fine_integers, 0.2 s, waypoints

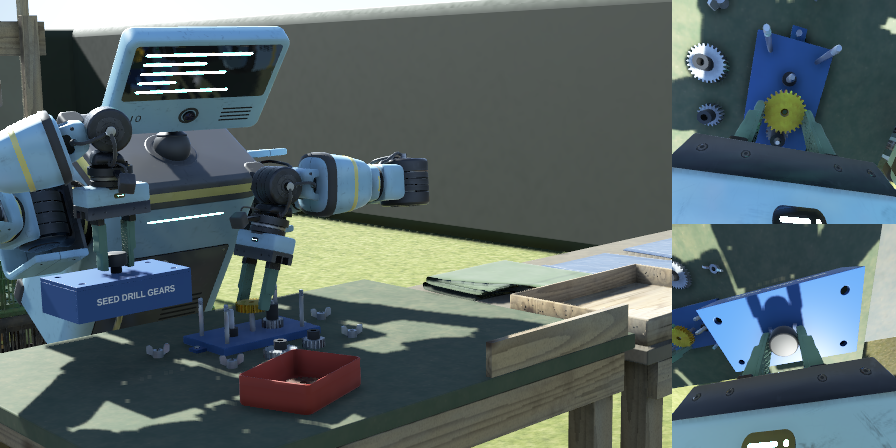R 386 -274 179, -1 1 -100, 0 -100 -1, 35. L 380 0 68, 0 -29 -96, -100 0 -1, 51. Base. Camera 1896 -1137 490, -74 65 -15, 66 75 -2
38613,-27355,17933,-31276,53,184,3513,38012,-16,6772,20600,-20653,3160,5072,0,0,0

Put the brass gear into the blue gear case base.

38591,-27340,18152,-31276,55,175,2517,38011,19,6853,20604,-20649,3182,4156,6,2,0
